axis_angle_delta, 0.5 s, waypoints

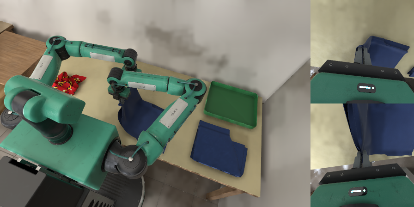R 402 -16 181, -1 0 -100, 0 -100 0, 5. L 552 -19 180, 0 0 -100, 0 -100 0, 4. Base. Camera -57 -359 1006, 53 16 -84, 34 -94 4

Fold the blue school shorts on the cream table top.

right position: 0.0 -0.2 0.0; rotation: -0.91 0.40 0.06 0.5; gripper: 0.5
left position: 0.0 -0.1 0.0; rotation: -0.90 -0.43 0.03 0.4; gripper: 0.5
base: 0.2 -9.1 0.2
